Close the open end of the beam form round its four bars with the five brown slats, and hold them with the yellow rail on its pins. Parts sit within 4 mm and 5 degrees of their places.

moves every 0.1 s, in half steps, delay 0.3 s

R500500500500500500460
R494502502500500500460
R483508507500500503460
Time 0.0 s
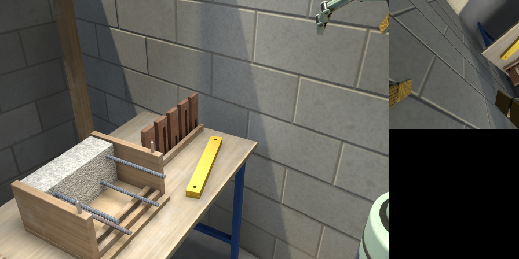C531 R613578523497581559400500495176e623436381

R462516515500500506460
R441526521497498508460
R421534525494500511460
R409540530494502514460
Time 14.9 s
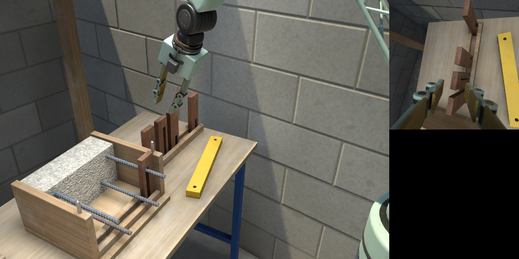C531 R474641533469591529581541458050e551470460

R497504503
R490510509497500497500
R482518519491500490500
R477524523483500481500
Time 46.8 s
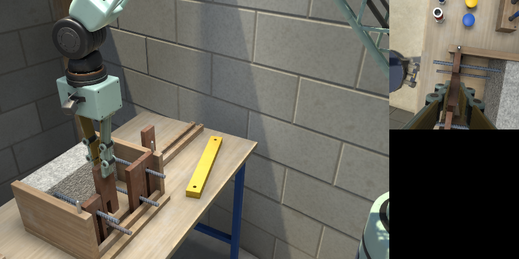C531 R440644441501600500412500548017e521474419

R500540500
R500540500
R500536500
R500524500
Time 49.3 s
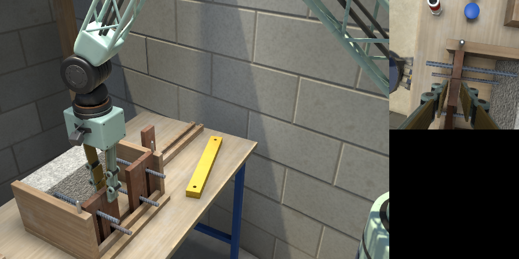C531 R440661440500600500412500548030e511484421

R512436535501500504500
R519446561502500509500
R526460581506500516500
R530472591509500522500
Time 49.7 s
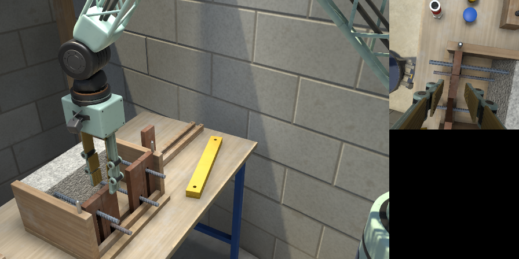C531 R440651441499600501412499548050e517478420

R530480597511500525500
R530484599514502525500
R531490598518502524500
R534492598519502521500
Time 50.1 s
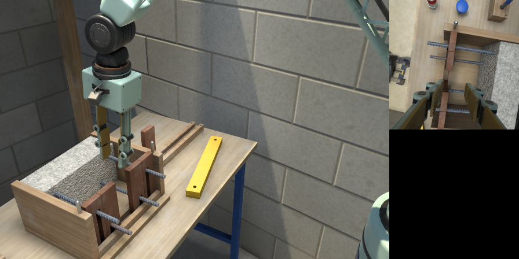C531 R446642458488599504413487548050e530470426

R532496600517502517500
R532498602515502511500
R532500600511502503500
R534502598510502499500
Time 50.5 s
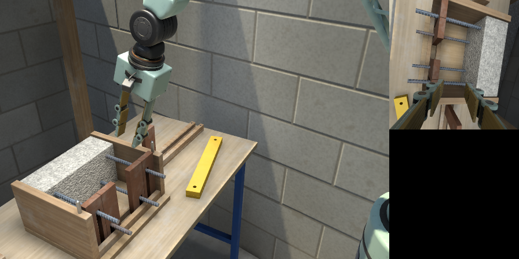C531 R452639479470594514418467546050e541465434

R531502593509502498500
R526504581506502498500
R522508566506502498500
R518512551
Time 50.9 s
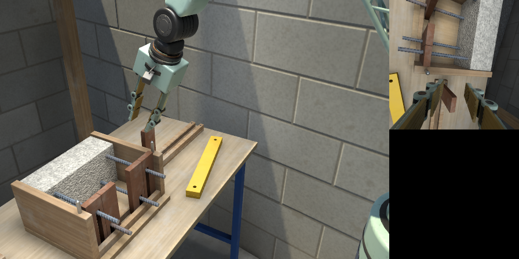C531 R459639501466591522420459544050e545465443

R512512532503500497500
R509510519
R504506507
R503502503
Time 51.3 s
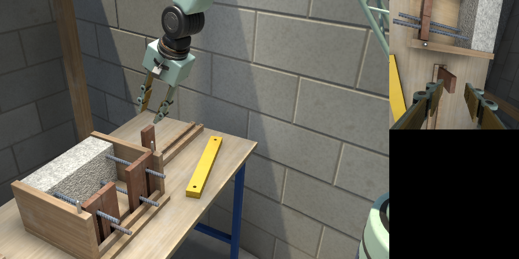C531 R463640514467591525420459543050e547468451

hold
hold
R491508508499500499500
R481516514495500494500
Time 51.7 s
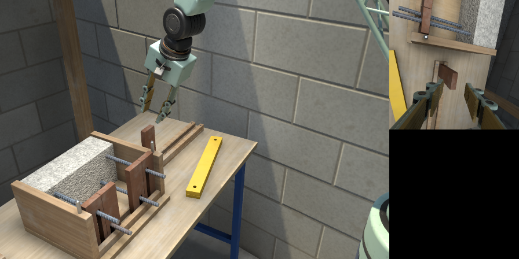C531 R465641517468591525419460543050e546469452

R476526518487500482500
R476528518480500475500
R479534519478500472500
R484540515478500472500
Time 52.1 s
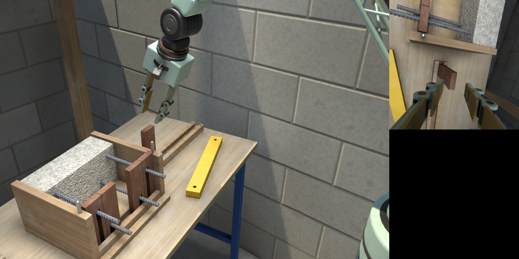C531 R463642518469592525419461543050e544471454

R487544509480500475500
R493548504484500479500
R499548501491500490500
R500544500497500497460
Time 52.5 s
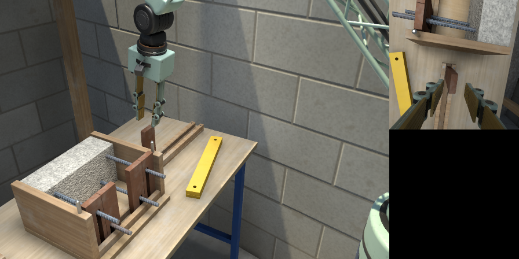C531 R459649522487599510413484547050e533484463

R500532500501500501460
R499520499501500501460
R501508499501500501460
hold
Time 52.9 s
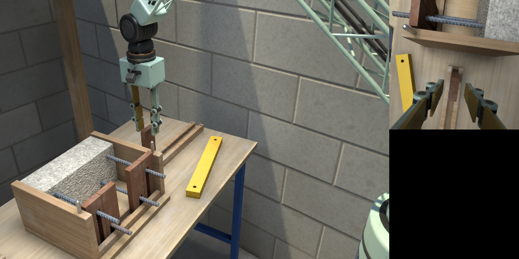C531 R457660523501600499412501548050e524495470

hold
hold
hold
hold
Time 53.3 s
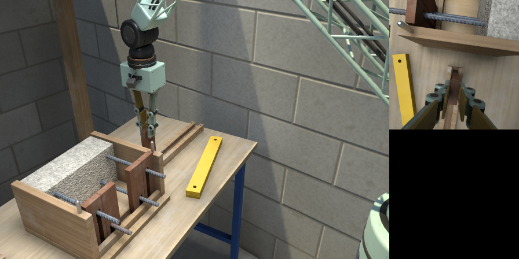C531 R457663523500600500412500548017e524496470

R499490501
R499476501
R500456500
R501444499
R500432497
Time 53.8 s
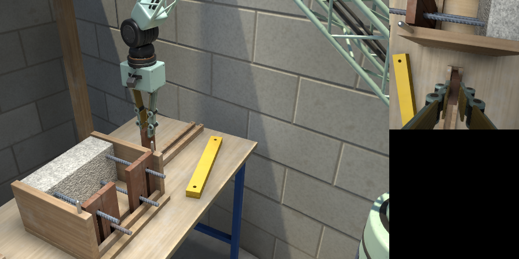C531 R457662523500600500412500548017e524496470

R498420494
R498410489
R497404481
R496404469
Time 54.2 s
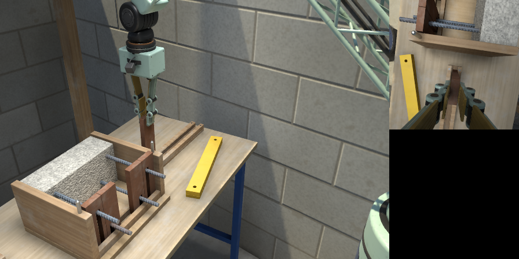C531 R457649523499600500412499548017e528490466

R494408457
R491416444
R488426433
R488442420
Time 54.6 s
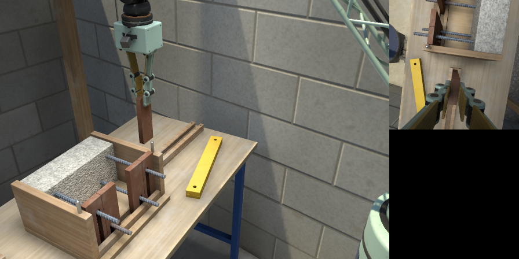C531 R457628517499600501412499548017e535479459

R487456410
R486472403
R486484400
R485494399
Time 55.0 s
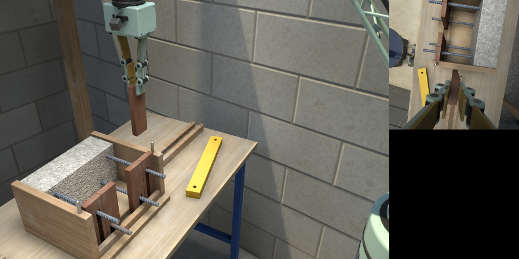C531 R454613502499600501412499548017e540470446

R485500399
R485502401
R486502408
R488506417
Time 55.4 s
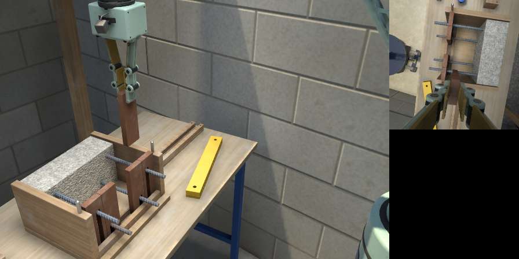C531 R451610480500600501412499548017e541464434

R490506429
R492508446
R494512460
R496514480
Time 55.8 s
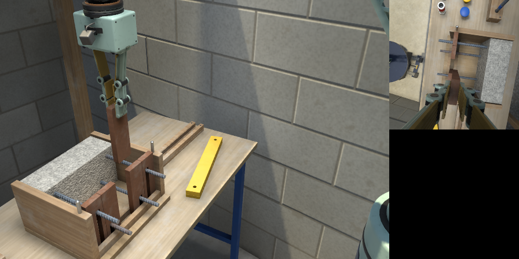C531 R448610460500600501412499548017e541462424

R499512493
hold
R500502500
hold
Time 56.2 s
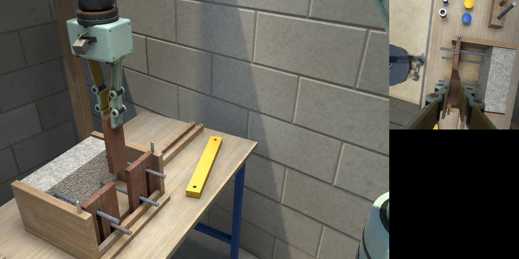C531 R447613453500600501412500548017e540462420

hold
R500508500
R501516501
R501520501
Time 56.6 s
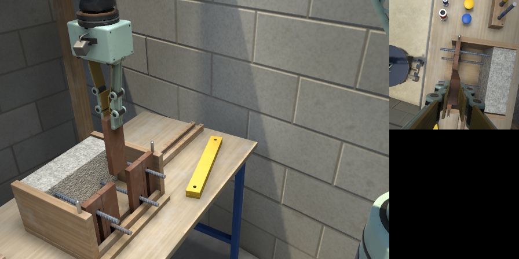C531 R447614453500600500412500548017e539462421

R501518501
R500518500
R500518500
R500518500
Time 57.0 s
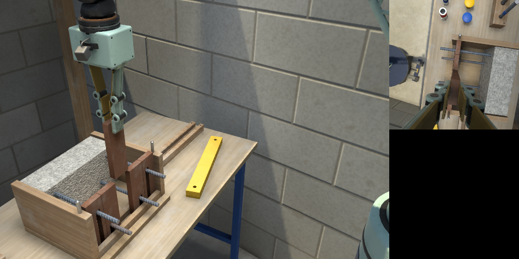C531 R447617453500600500412500548017e538463421

R500522500
R500530500
R500540500
R500556500
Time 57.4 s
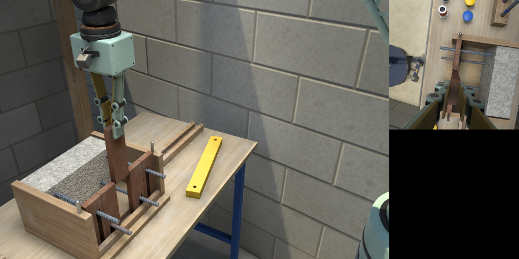C531 R447621453500600500412500548017e536464422

R500572500
R500578500
R501578499
R500572500
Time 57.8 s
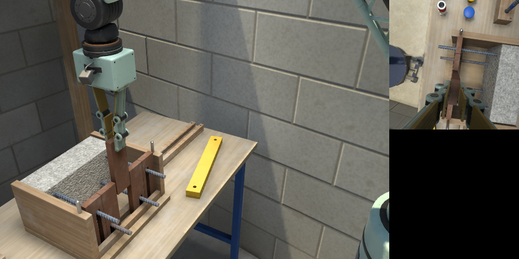C531 R447630453500600500412500548017e531468424

R500564500
R501550499
R500542500
R500534500
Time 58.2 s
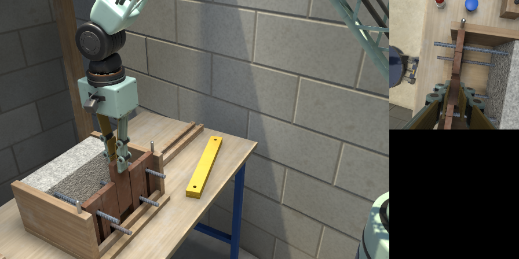C531 R447649453500600500412500548017e522476427

R500532500
R500522500
R500514500
hold
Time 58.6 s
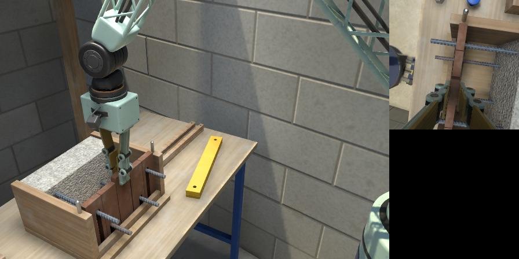C531 R447658453500600500412500548017e517481429

R500502500
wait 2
R500502500500502500510
hold
R500502500500500500500
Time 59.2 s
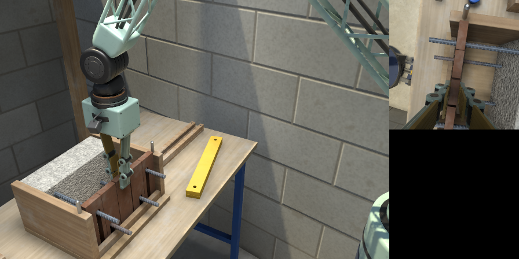C531 R447661453500600500412500548017e515483429

hold
R500492500500500500540
R500480500500500500540
R501462501500500500540
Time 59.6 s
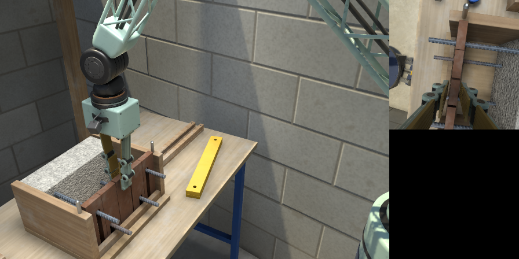C531 R447661453500600500413500549027e515483429

R503446503500500500530
R515440516501500501500
R533450537501498504500
R549464558504498507500
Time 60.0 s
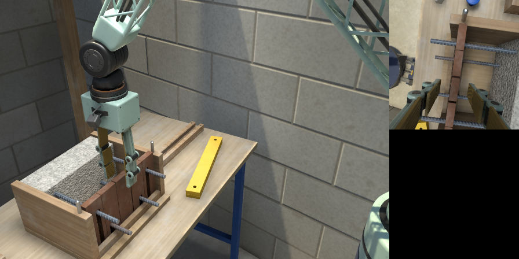C531 R447656453500600500413500549072e517480429

R561476572505498512500
R565484576509496516500
R569488581512494516500
R569492578516492515500
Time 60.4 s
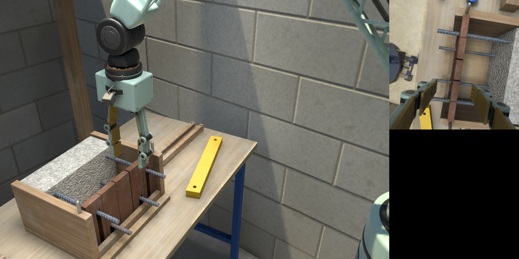C531 R454646461496600502412496548080e528472430

R569494581518492514500
R569496581518492511500
R569498581518494508500
R568502579514494504500
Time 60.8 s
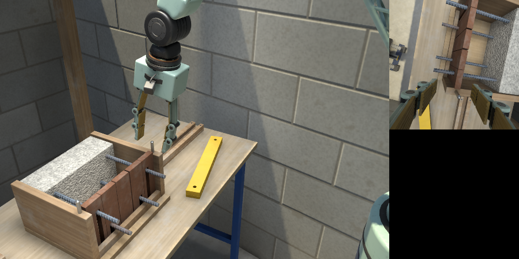C531 R470643480481598510412478541080e543464437

R569506578510492496500
R572516581509492492500
R569524581508494491500
R566534578505494490500
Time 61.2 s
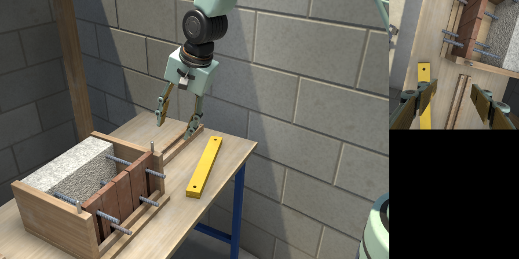C531 R485643497474595519411469534080e554461444

R564546575501494489500
R558562566499494487500
R549578555498496489500
R537586542498498489500
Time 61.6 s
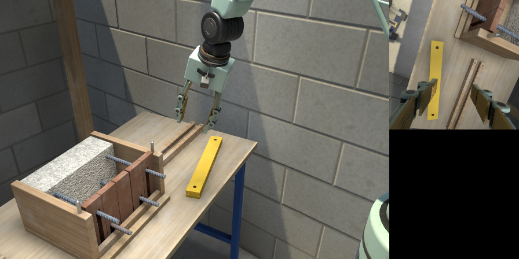C531 R499649514478595520408473527080e558464454

R527584530496498490500
R515574516496498493500
R508560509498500494500
R504544502499500496500
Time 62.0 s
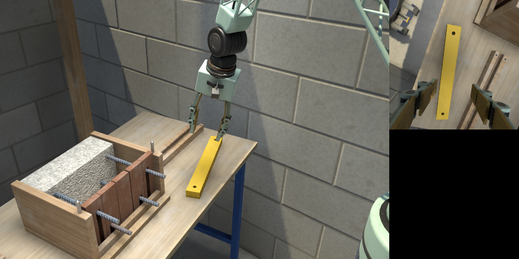C531 R509666524485597516405481524080e554474471

R503528500
R501514501500500500500
hold
R500500500
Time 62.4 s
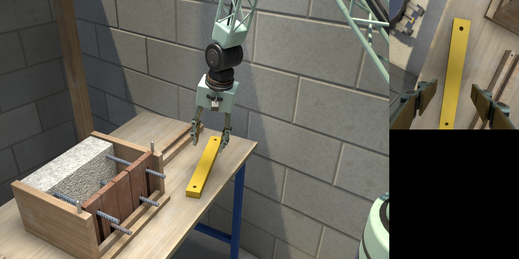C531 R510677526488598514404485524080e549484480

hold
hold
R497510503499500499500
R493522507497500497500
R489542512491500492500
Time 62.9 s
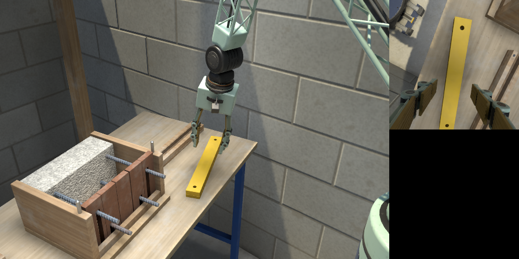C531 R510678526488598514404485524080e548485481

R489556512484500488500
R492560509482500486500
R496556504487500488500
R499546501495500494500
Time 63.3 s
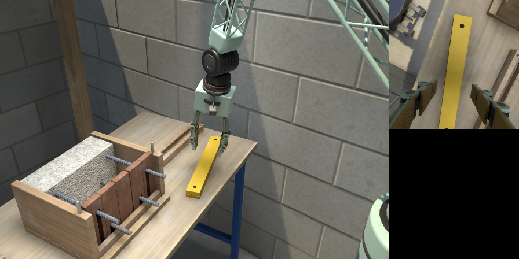C531 R509683527491599510404489525080e545490484

R500538500499500499460
R501524499501500501460
R499514501501500501460
R500506500501500501460
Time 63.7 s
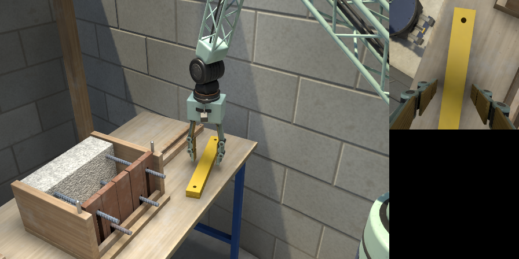C531 R508694529500600500403500525080e538503492

R500502500500500500460
R501500499500500500490
R500500500500500500490
R500500500500500500490
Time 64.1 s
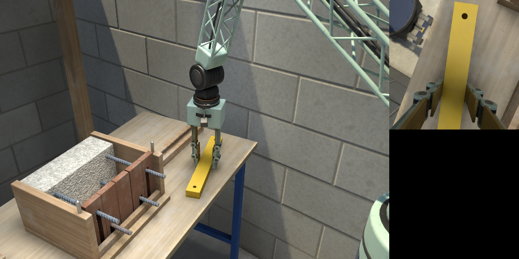C531 R508699529500600500403500525048e537506494

hold
hold
hold
R500488500
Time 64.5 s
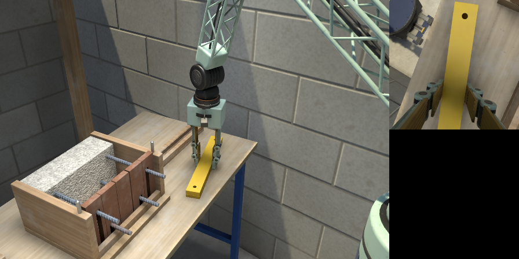C531 R508699529500600500403500525047e537506494

R500472500
R499448499
R497426497500502500500
R496408493
R492400491499504499500
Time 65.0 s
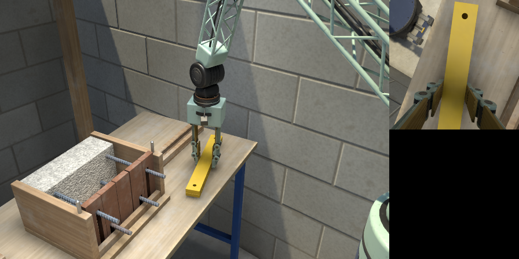C531 R508697529500600500403500525047e538504493

R487400485499506499500
R481400479499506499500
R475404472499506499500
R468408464497506500500
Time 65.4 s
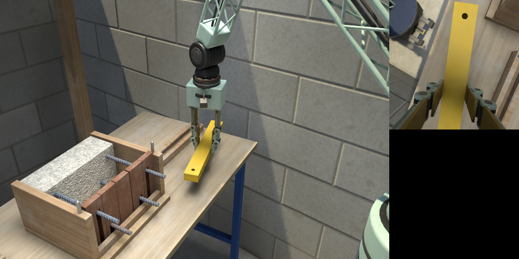C531 R507681528499600501404499527047e544490483

R462418454497506500500
R456424445500506500500
R450436438500506500500
R445446432497508500500
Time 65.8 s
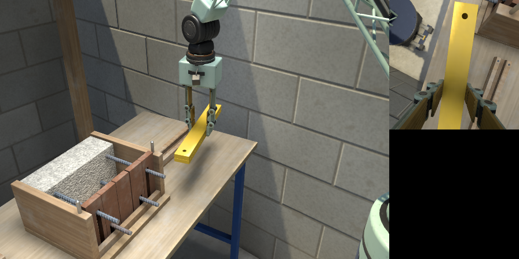C531 R503659522500600501405500531047e549477470

R439460428496506501500
R438470424496506501500
R437480423499506501500
R435486421499506501500
